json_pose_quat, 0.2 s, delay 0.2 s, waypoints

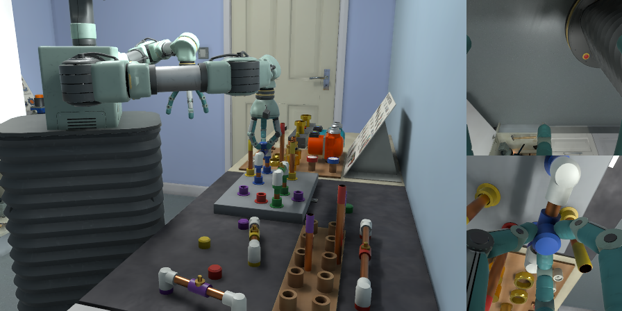R 547 28 141, 0 0 -100, -73 69 0, 20, tips 0 -16 145, 17 10 145, -16 10 145. L 334 303 216, 0 0 -100, 0 -100 0, 142, tips 0 82 147, 71 -41 147, -71 -41 147. Base. Camera 181 -1216 441, 20 95 -25, 98 -21 0
{"right": {"position": [0.547, 0.028, 0.141], "rotation": [0.001, 0.397, -0.918, -0.002], "gripper": 0.020, "thumb": [0.000, -0.016, 0.145], "index": [0.017, 0.010, 0.145], "middle": [-0.016, 0.010, 0.145]}, "left": {"position": [0.334, 0.303, 0.216], "rotation": [0.000, -1.000, 0.000, 0.001], "gripper": 0.142, "thumb": [0.000, 0.082, 0.147], "index": [0.071, -0.041, 0.147], "middle": [-0.071, -0.041, 0.147]}, "base": [0.000, 0.000, 0.000]}

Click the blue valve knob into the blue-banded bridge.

{"right": {"position": [0.546, 0.027, 0.147], "rotation": [-0.003, 0.395, -0.919, -0.003], "gripper": 0.026, "thumb": [0.000, -0.020, 0.145], "index": [0.020, 0.011, 0.145], "middle": [-0.019, 0.011, 0.145]}, "left": {"rotation": [0.001, -1.000, 0.000, 0.000]}, "base": [0.000, 0.001, -0.001]}
